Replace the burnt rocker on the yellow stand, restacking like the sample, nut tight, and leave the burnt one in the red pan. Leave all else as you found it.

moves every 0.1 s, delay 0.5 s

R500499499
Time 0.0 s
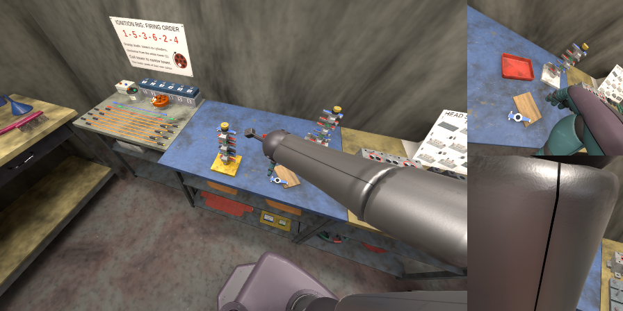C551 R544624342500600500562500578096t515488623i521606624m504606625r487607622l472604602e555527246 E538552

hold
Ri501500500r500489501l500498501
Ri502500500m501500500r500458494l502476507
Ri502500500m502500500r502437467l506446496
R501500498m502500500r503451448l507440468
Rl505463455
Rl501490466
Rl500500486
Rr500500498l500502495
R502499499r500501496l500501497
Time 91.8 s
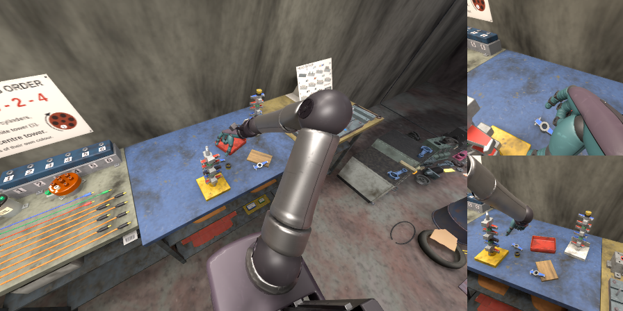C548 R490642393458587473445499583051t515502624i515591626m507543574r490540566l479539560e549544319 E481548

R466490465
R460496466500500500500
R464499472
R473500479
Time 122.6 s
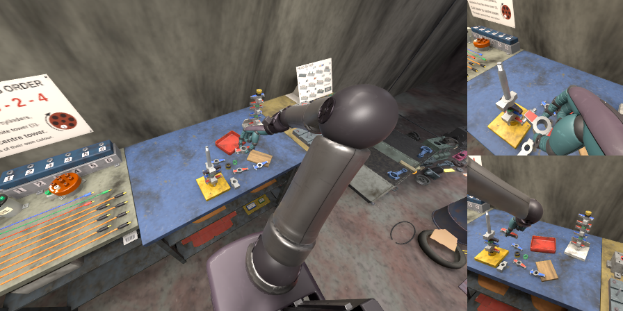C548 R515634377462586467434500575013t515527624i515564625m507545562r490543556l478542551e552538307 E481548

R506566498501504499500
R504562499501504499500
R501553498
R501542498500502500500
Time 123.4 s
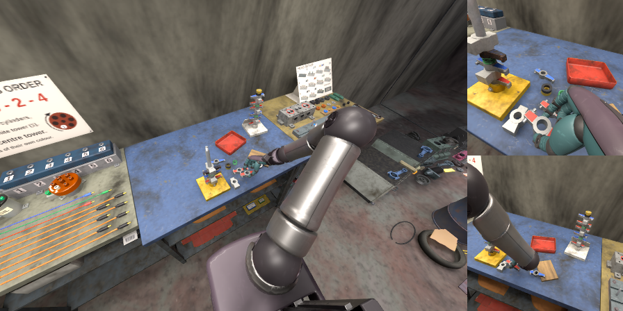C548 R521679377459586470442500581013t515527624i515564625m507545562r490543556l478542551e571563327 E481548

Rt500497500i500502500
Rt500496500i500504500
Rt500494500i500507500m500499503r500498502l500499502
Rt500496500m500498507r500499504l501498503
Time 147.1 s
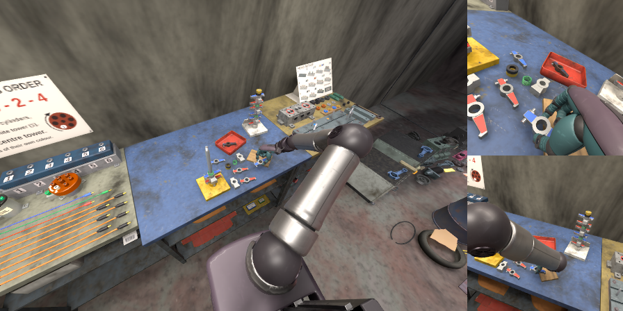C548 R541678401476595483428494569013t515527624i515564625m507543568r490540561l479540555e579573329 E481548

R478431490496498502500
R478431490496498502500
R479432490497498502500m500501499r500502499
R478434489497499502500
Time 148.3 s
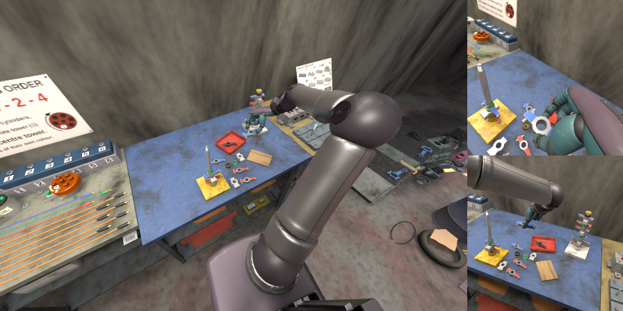C548 R520614392471591471426498567013t515527624i515564625m507545563r490543556l478542551e557540307 E481548

R445502472497499502500
R444502471497499502500
R445502472497499502500
R450501475497499502500
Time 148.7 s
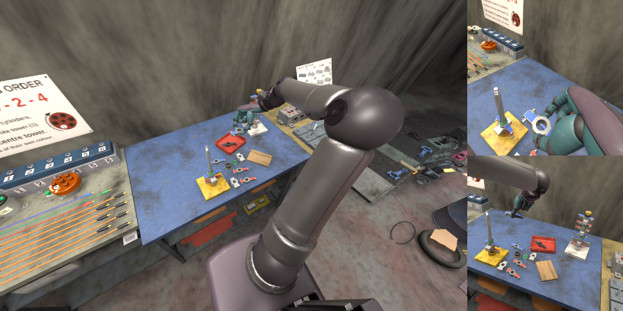C548 R504609385470590468425499566013t515527624i515565625m507545563r490543556l478542551e551536303 E481548

R461501480
R474500486
hold
hold
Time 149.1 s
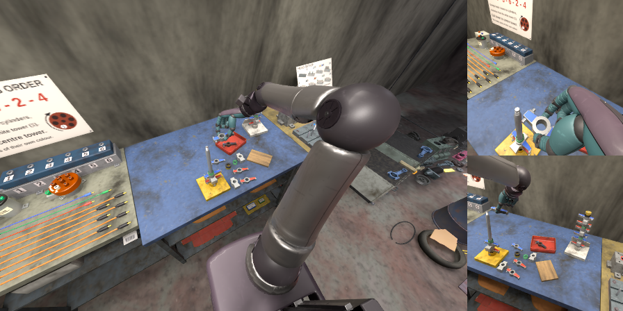C548 R486610376468588464424499565013t515527624i515565625m507545563r490543556l478542551e545533300 E481548

hold
R501500499
hold
hold
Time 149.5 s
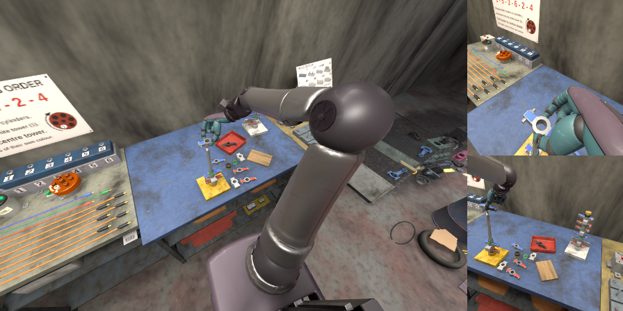C548 R475611371468587462424500565013t515527624i515565625m507545563r490543556l478542551e543532298 E481548

R501501499
R500503499
R500507499500499500500
R500511499
R501517499
R501522499500499500500
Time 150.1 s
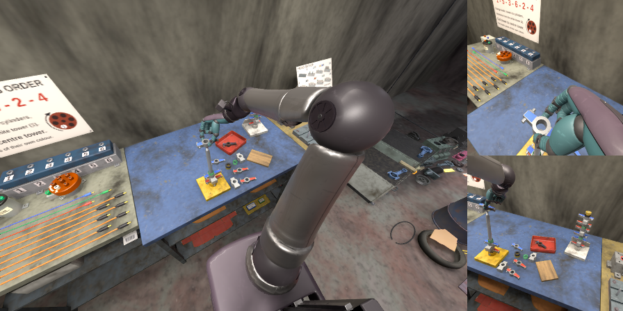C548 R475611370468587462424500565013t515527624i515565625m507545563r490543556l478542551e542532298 E481548

R501528499
R501532500
R501540499
R501547499
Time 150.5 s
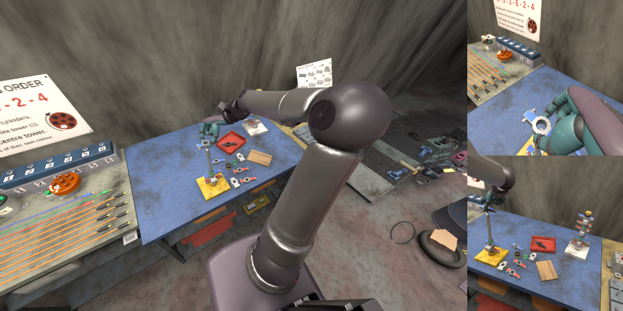C548 R475614371468587462423500564013t515527624i515565625m507545563r490543556l478542551e543533300 E481548

R501552499
R501554498
R501554498
R500553498
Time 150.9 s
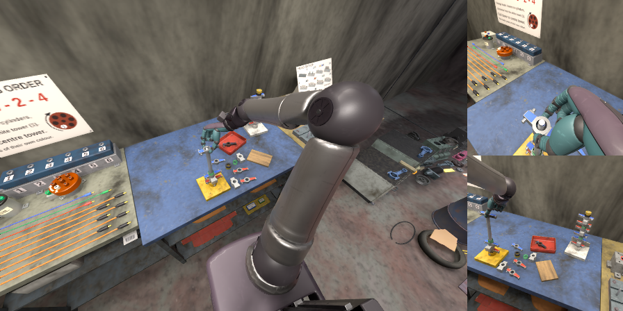C548 R475622371468587461423500564013t515527624i515564625m507545563r490543556l478542551e545535304 E481548

R500546499
R500537499
R501524499
R501514499t502517495i503484495
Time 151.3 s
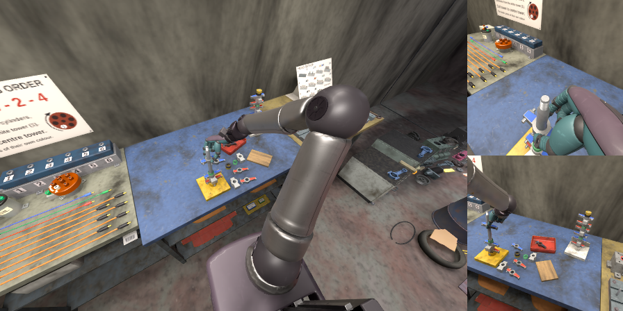C548 R475641370468586461423500563013t515527624i515564625m507545563r490543556l478542551e550543316 E481548

R501506499t500506499i501494499
R500503499t500499500i500501500
R500501499t500497500i500503500
Rt500495500i500505500
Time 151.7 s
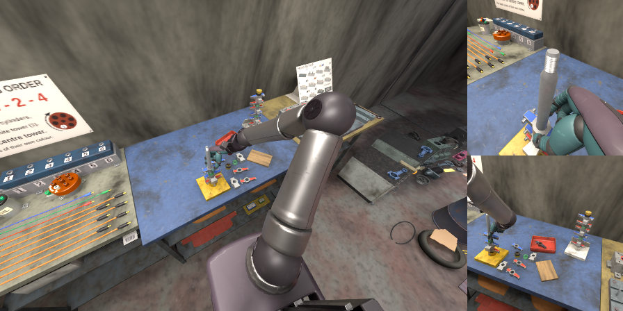C548 R475654370468587461423500563013t515527624i515565625m507545563r490543556l478542551e552549324 E481548

Rt500493500i500508500m500499505r500498504l500500503
Rt500496500i500506500m500498507l500499503
Rm500498507r500498507l501498506
Rm499500506r500500504l500499503
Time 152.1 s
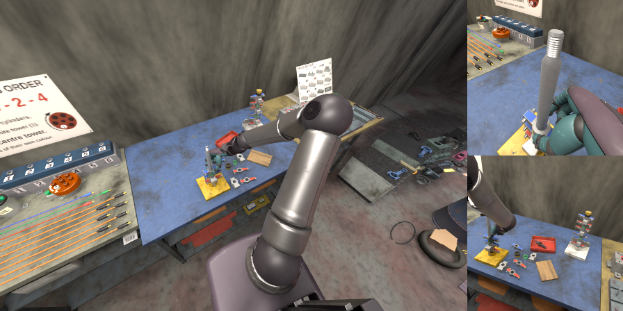C548 R475657370468587462423500564017t515524624i515567626m507545563r490543556l478542551e553551326 E481548

Rm499500504r500500502l500500503
R500497499m500501503r500500502l500500502
R501494500m500500502
R502491501r500500502
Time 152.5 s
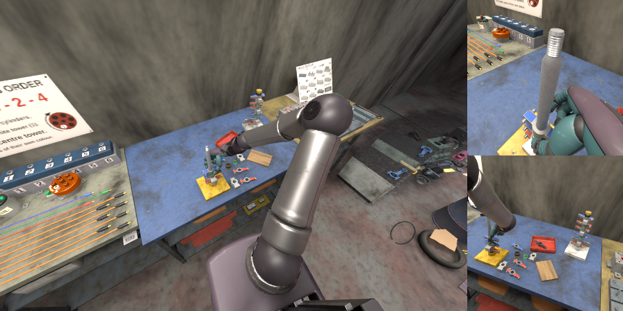C548 R475657370468587462423500564025t515519624i515574626m507543569r490541560l478540555e553551326 E481548

R508490508r500500502l501500501
R518490520
R528491533r500499501
R536493542l500499501
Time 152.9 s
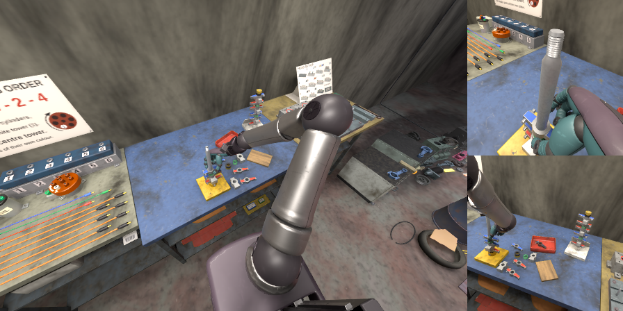C548 R475656370468587462423500563025t515519624i515574626m506544573r490541563l478540558e553551326 E481548

R540498546500502500500t500488500i500512500
R542504548500504500500t500483500i500517500
R542511548500507500500
R542518548500510500500
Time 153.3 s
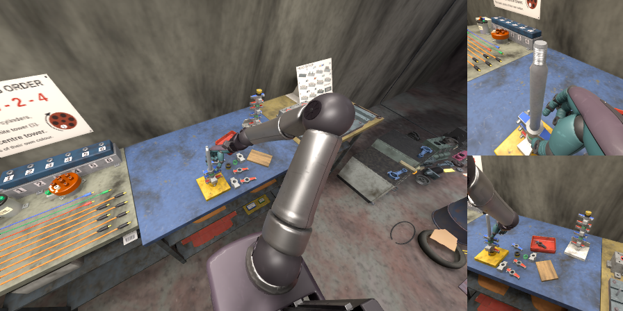C548 R479653376468587462423500563025t515519624i515574626m506543574r490541566l479540559e554551325 E481548

R542524548500512500500
R542528547500513500500
R540530545500514500500
R537533542500514500500
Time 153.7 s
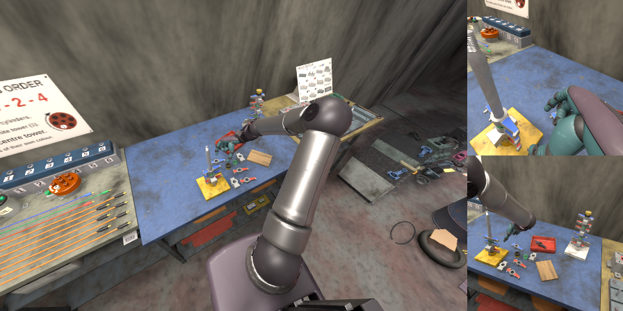C548 R492654391467587463425500566047t515505624i515590626m506543574r490540566l479539560e557556329 E481548

R530537534501514499500
R521543523501513499500
R512543512501511499500
R506537504500509500500
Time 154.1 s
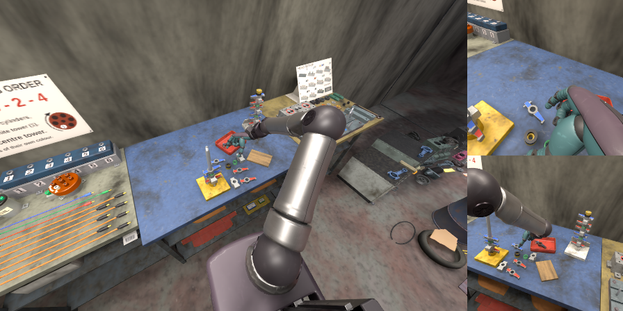C548 R505662407462586467435500576051t515502624i515591626m506543574r490540566l479539560e561566336 E481548

R502526501
R500514499
hold
hold
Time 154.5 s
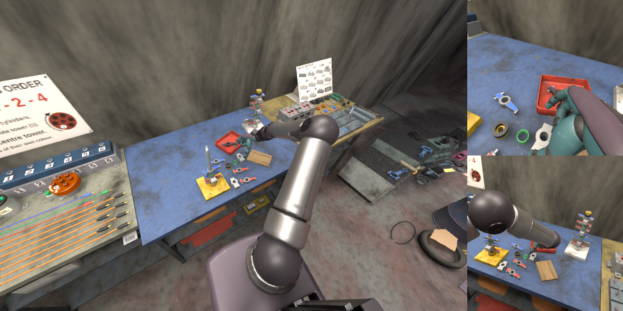C548 R513673416458587472445500583051t515502624i515591626m506543574r490540566l479539560e563574340 E481548

hold
hold
R500502499
R500505499
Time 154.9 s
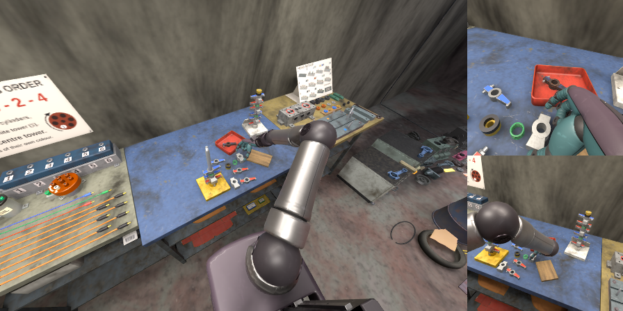C548 R514682417456586475450500587051t515502624i515591626m506543574r490540566l479539560e565581342 E481548

R500511499
R499515499t500506500i500496500
R499515499
R499513498t500505500i500496500
Rt500505500i500496500
R500503499501501500500t500505500i500496500
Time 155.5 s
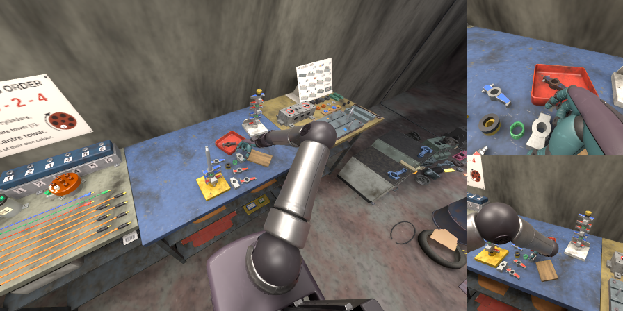C548 R514683417456586475450500587051t515502624i515591626m506543574r490540566l479539560e565582342 E481548

Ri500501500
Rt500507500i500492500m500500499r500500499l500500499
Rt500516499i501482499m500500497r500500497l501500497
Rt501523497i502473497
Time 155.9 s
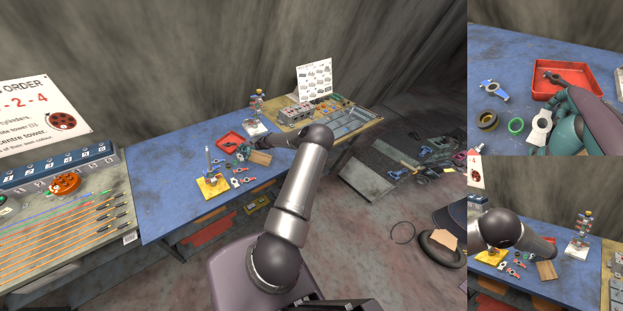C548 R513688417456586475450500587043t515508624i515587626m506543574r490540566l479539560e566585343 E481548

R499497498t501524497i502475497m500500497r500500497l501501497
R499492498t501526496i502475496m500500497r500500497l501501497
R499481498m500500497r500500497
R500466499m500500497r500500497l500500498e492475493
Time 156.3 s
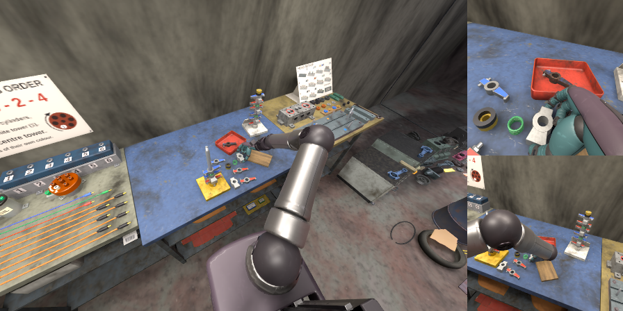C548 R514688417456587476451500587039t515510624i515586626m506543574r490540565l478539559e566585343 E481548

R499453497
R497443494m500500497r500501497l500500498
R493437490500499500500
R492433487m500500497l500501498
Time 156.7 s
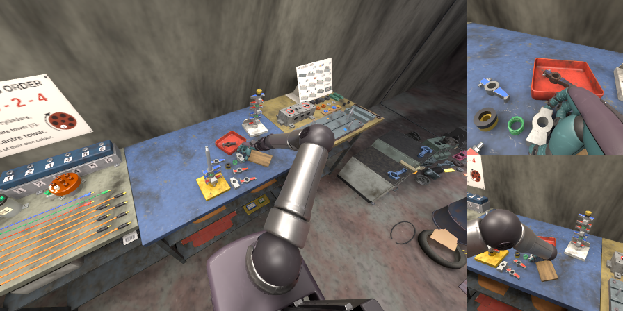C548 R513687416456587476451500587038t515511624i515584626m506543570r490540561l479540555e566584343 E481548

R490431484
R489430482t503526496m500501498r499501499l500501499
R488429482500499500500
R488429482
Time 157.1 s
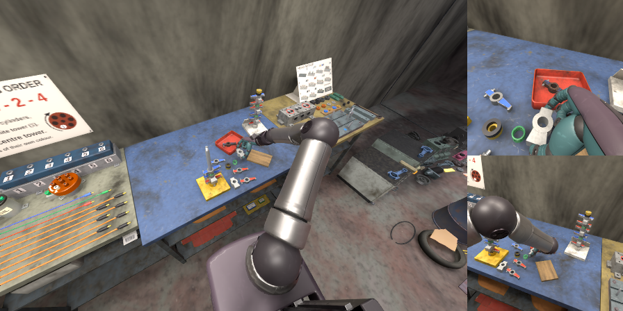C548 R513676416456587476451500587038t514511624i515584626m506543567r490540559l479540553e564575340 E481548

R489429482m500501499r500502499l500501500
R489429482499499500500
R488432481
R486437479
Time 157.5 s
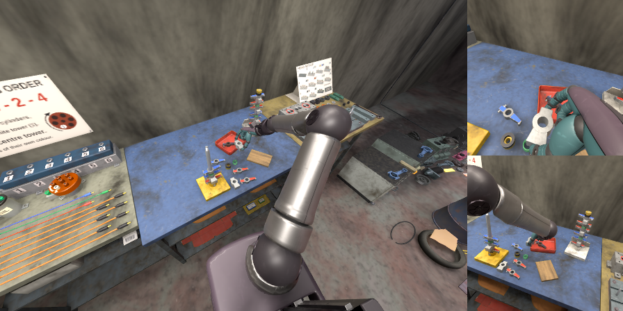C548 R510654412456587476451499587038t514511624i515584626m506544564r490541557l478541551e560560331 E481548

R482446475500499500500
R478456470
R473469465
R468481460
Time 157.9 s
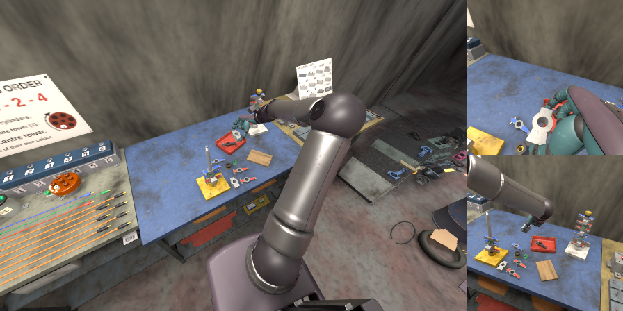C548 R506628406457587475450500587039t515511625i515584626m506545562r490543556l478542551e553544317 E481548

R464490456500499500500
R461497453
R460500452
R460502451
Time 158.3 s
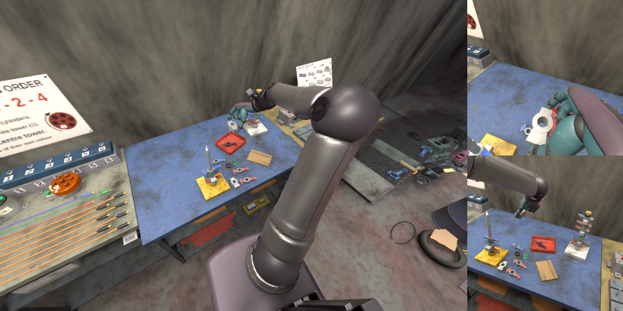C548 R500611398457587475449500586039t515511625i515584626m506545562r490543556l478542551e547536305 E481548

R464502456499499500500
R472502464
R481501476
hold
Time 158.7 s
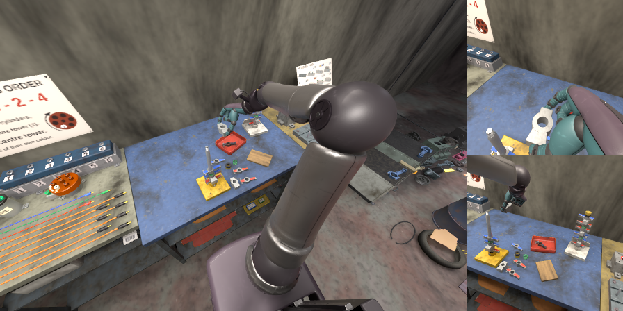C548 R489608385457587475449500586039t515511625i515584626m506545562r490543556l478542551e540530294 E481548

hold
hold
hold
hold
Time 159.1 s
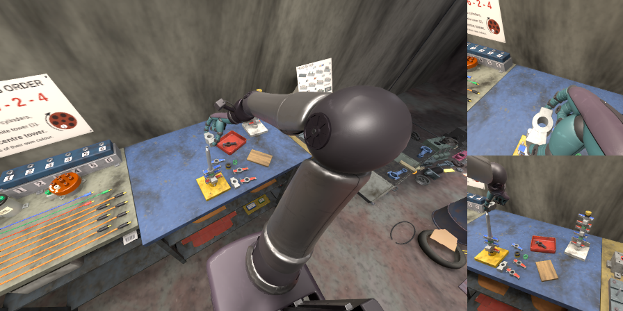C548 R477609371458587474448500585039t515511625i515584626m506545562r490543556l478542551e535528285 E481548

hold
hold
R502499499
hold
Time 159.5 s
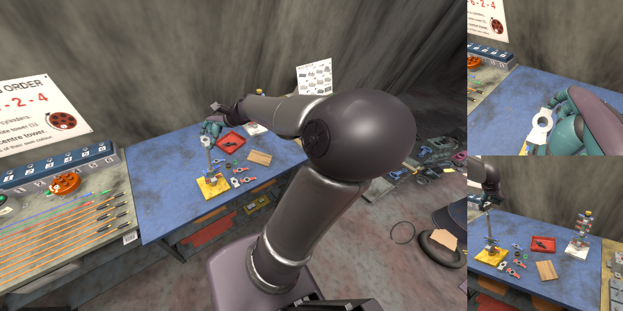C548 R476609369458587473448501585039t515511625i515584626m506545562r490543556l478542551e535528284 E481548

hold
R501501499
R501502499
R501506499
R501509499
R501515499
R501520499501500500500
R501524499
R501528499
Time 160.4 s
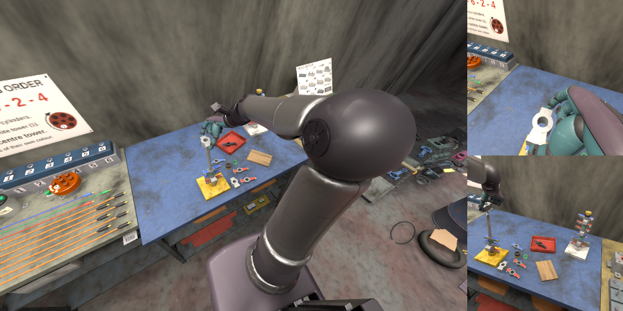C548 R476610369458587473448501585039t515511625i515584626m506545562r490543556l478542551e535528285 E481548

R501535499
R501542499
R501547499
R501550499
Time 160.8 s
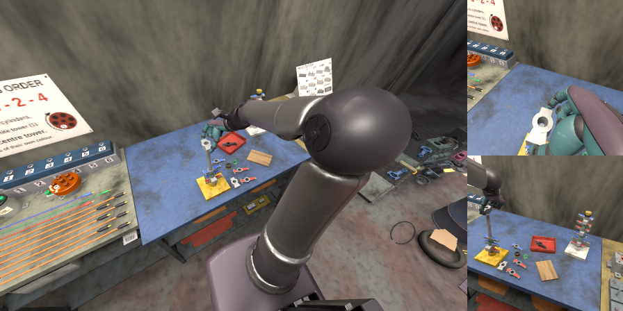C548 R476615369458587474448500585039t515511625i515584626m506545562r490543556l478542551e536528287 E481548

R501550499
R501548499
R501541499
R501532499
